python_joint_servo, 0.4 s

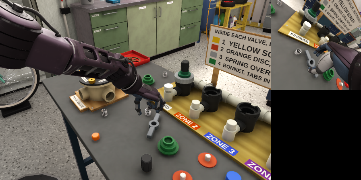R joints 7 68 -37 80 29 -37 70, 413 -504 62, 0 0 -100, 80 -61 0, 46, tips 12 10 104, 20 69 105, 6 68 105, -8 34 56, -18 32 50. Torso joints 820. Base. Camera -13 -812 471, 65 55 -53, 62 -78 -5
arm.servo_j([0.124, 1.191, -0.651, 1.398, 0.513, -0.648, 1.224])
arm.gripper.move(0.046)
arm.move_thumb(0.012, 0.010, 0.104)
arm.move_index(0.020, 0.069, 0.105)
arm.move_middle(0.006, 0.068, 0.105)
arm.move_ring(-0.008, 0.034, 0.056)
arm.move_little(-0.018, 0.032, 0.050)
torso.move(0.820)
base.move(0.000, 0.000, 0.000)

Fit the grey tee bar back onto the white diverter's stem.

arm.servo_j([0.175, 1.075, -0.629, 1.232, 0.460, -0.692, 1.272])
arm.move_middle(0.006, 0.069, 0.105)
arm.move_ring(-0.008, 0.034, 0.055)
arm.move_little(-0.018, 0.033, 0.049)
